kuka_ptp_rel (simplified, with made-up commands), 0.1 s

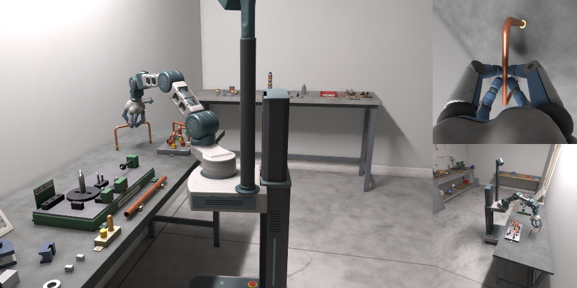R joints 58 -20 41 62 6 53 -132, 600 -522 136, 28 -29 -91, 6 96 -29, 17, tips 0 -18 156, 18 0 157, 0 18 156, -18 0 156. Torso joints 577. Base. Camera -96 1363 606, 12 -95 -29, -99 -11 -2

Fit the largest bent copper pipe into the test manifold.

PTP_REL {A1 -0.52, A2 0.66, A3 -0.26, A4 -1.65, A5 0.19, A6 1.90, A7 -0.39}
GRIP(2.2)
SET_middle({middle_x 0.0, middle_y -1.1, middle_z -0.2})
